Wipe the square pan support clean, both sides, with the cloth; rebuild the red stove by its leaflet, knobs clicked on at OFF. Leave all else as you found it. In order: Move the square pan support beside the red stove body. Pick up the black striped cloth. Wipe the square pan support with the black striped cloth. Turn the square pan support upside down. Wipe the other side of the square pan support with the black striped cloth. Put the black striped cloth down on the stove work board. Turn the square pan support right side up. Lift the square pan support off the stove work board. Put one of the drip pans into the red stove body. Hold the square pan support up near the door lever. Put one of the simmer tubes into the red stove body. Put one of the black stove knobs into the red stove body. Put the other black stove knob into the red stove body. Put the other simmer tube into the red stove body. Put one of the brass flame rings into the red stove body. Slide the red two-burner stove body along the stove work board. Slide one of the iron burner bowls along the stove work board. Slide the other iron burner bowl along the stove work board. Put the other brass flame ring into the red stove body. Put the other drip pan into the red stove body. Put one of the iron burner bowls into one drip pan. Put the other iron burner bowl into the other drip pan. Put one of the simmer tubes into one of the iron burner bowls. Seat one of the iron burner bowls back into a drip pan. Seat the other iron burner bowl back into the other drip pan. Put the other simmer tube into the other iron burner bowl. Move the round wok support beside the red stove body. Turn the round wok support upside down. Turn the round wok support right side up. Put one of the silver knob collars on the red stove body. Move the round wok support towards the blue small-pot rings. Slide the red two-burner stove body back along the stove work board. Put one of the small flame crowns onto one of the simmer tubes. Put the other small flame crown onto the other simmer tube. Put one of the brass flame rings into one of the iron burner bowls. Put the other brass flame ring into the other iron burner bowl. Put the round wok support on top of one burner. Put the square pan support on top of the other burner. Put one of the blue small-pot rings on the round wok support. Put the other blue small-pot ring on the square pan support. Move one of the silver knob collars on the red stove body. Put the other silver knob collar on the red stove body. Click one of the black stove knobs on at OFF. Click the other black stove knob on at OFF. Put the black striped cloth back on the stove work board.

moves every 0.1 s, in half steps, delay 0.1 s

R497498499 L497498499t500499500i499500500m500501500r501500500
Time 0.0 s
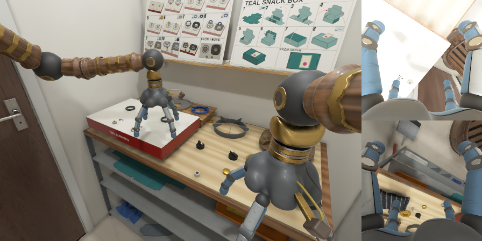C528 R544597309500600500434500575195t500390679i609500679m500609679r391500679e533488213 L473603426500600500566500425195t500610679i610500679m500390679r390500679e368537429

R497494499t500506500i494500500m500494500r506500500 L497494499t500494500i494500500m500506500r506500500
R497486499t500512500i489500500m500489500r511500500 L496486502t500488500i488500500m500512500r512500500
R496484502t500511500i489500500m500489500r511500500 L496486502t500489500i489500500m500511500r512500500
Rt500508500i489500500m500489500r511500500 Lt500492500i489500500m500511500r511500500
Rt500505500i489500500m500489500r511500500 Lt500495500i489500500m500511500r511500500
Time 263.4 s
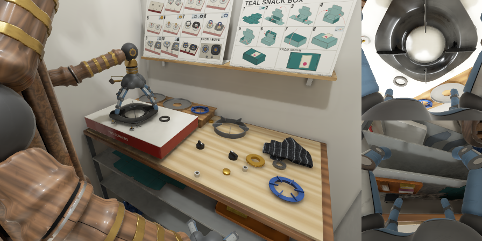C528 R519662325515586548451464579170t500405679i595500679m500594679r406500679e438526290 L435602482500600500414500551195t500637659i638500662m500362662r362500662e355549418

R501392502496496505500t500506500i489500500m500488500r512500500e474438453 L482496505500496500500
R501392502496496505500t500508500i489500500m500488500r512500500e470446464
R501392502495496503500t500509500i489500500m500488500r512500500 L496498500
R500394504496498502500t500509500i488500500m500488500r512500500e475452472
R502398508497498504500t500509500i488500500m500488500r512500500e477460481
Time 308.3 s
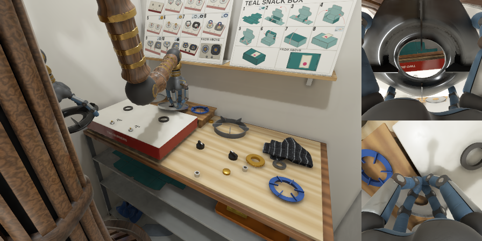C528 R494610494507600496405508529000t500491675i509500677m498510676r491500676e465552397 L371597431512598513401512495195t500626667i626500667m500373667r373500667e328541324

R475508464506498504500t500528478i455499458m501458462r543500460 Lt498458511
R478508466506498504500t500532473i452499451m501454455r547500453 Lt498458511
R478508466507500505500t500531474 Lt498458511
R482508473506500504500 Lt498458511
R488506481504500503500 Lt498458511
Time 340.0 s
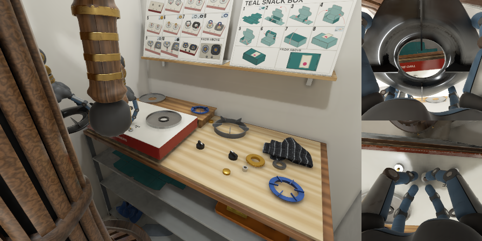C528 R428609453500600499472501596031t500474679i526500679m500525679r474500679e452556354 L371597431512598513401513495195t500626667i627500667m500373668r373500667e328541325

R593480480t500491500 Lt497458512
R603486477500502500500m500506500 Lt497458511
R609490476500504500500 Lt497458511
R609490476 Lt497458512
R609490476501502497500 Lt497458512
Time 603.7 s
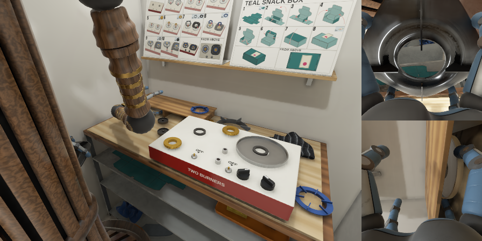C528 R451618543563506578442570542180t500400679i600500679m500599679r401500679e460585404 L359641413512598513401513495195t500626667i627500667m500373667r373500667e321561305

R505498502499498498500 Lt494459511
Lt494459511r563499512
Lt494458511
Lt494458511r562499512
Lt494458511
Rm500499501 Lt494459511
R501498497502498499500 Lt494459511r563499512
R500494496 Lt494458511
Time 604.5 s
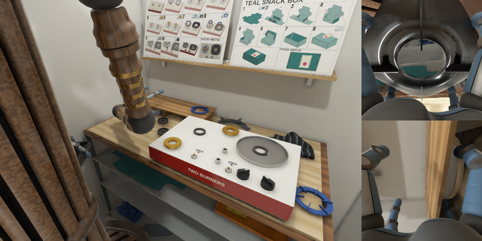C528 R451618544562505578442571541181t500400679i600500679m500600679r401500679e460585403 L359641413512598513401513495195t500626667i627500667m500373667r373500667e321561305

R499490494504498498500m500499500 Lt494458511
R496488493505498497500 Lt494458511r562499512
R495488491507498496500 Lt494459511
R496488493505498497500 Lt494459511
R500492496504498498500 Lt494458511r563499512
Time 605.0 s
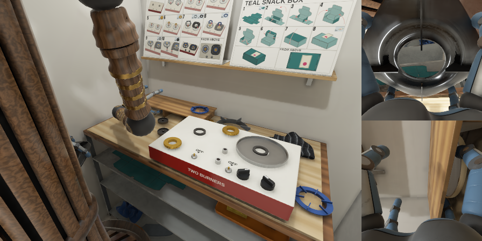C528 R451616542560501580443570542180t500400679i600500679m500599679r401500679e460586401 L359641413512598513401513495195t500626667i627500667m500373667r373500667e321561305

R504496500 Lt494458511
R508500507 Lt494458511r562499512
R511500512 Lt494459511
R512498514 Lt494459511
R510496511 Lt494458511r563499512
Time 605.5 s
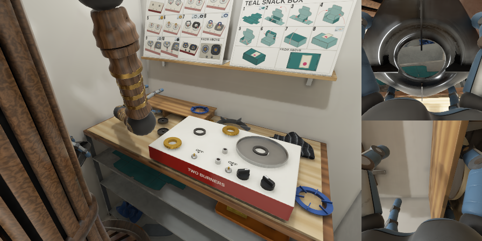C528 R452615544560500580443570543180t500400679i600500679m500599679r401500679e461586402 L359641413512598513401513495195t500626667i627500667m500373667r373500667e321561305

R507500505 Lt494458511
R505502502498500501500 Lt494458511r562499512
R503502501496500502500 Lt494459511
R503504501496500502500 Lt494459511
R502506499497500504500 Lt494458511r563499512
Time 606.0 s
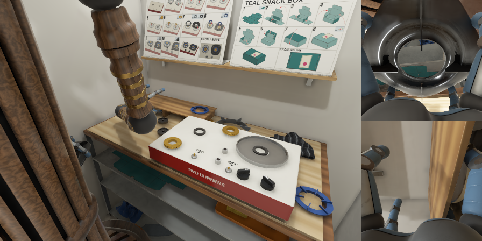C528 R454616546560502580443571541180t500400679i600500679m500599679r401500679e461585403 L359641413512598513401513495195t500626667i627500667m500373667r373500667e321561305

R502504499497500504500 Lt494458511
R502504499m501502500 Lt494458511r562499512
R502502499498500501500m501502499 Lt494459511
Ri503503499m502503499 Lt494459511
Ri503504500m503504499 Lt494458511r563499512
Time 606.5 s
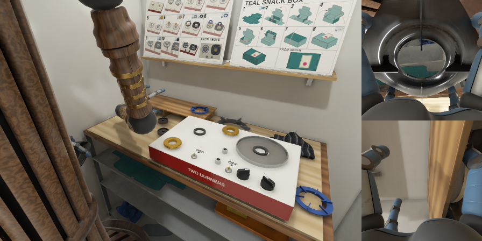C528 R454617547560504580441570540178t500400679i598498679m498597679r401500679e461585403 L359641413512598513401513495195t500626667i627500667m500373667r373500667e321561305

R501502497i504504499 Lt494458511
Ri504505499m503505498 Lt494458511r562499512
Lt494459511
Ri505505499m504505499 Lt494459511
Rm504506499 Lt494458511r563499512
Ri505506499 Lt494458511
R499504498i505506498m504506498 Lt494458511r562499512
R496504500m505506498 Lt494459511
R493504504i506506498 Lt494459511
R493504504m504507498 Lt494458511r563499512
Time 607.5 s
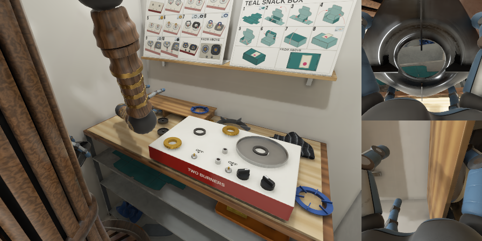C528 R454616547560504580442571540178t500400679i599499679m500598679r401500679e461585404 L359641413512598513401513495195t500626667i627500667m500373667r373500667e321561305

R490504503 Lt494458511
R492504502m504508499 Lt494459511r562499512
R494504501m503507499 Lt494459511
R496504500i505506499 Lt494458511
R497504499 Lt494458511r563499512
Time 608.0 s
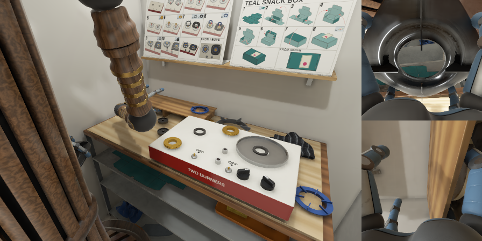C528 R452616548560504580442571540184t500400679i600499679m502604678r401500679e461584406 L359641413512598513401513495195t500626667i627500667m500373667r373500667e321561305

Rm501499500 Lt494458511
Rm500498500 Lt494459511r562499512
Ri504507498m499497500 Lt494459511
Ri504508498m499496500 Lt494458511
Rm499495501 Lt494458511r563499512
Lt494459511
Rm499496501 Lt494459511r562499512
Lt494458511
Ri505508498m500497501 Lt494458511
R498500496504500503500m500498501 Lt494458511
